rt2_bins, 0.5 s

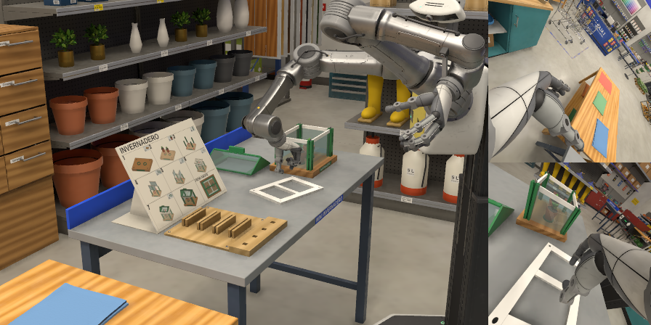R 538 -196 80, -1 -7 -100, -71 -71 6, 22, tips 15 22 122, 18 74 123, 7 47 80, -11 43 72. L 283 546 467, 93 3 -36, 19 -88 43, 104, tips 9 10 133, 25 -112 135, 6 -113 135, -11 -113 131. Base. Camera 545 2024 865, 6 -94 -32, -100 -7 -1

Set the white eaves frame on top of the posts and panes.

0 129 131 108 133 132 123 211 128 130 128 128 128 128 128 128 128 128 128 128 128 128 128 128 128 128 0 128 128 128 128 128 128 128 128 128 128 128 128 128 128 128
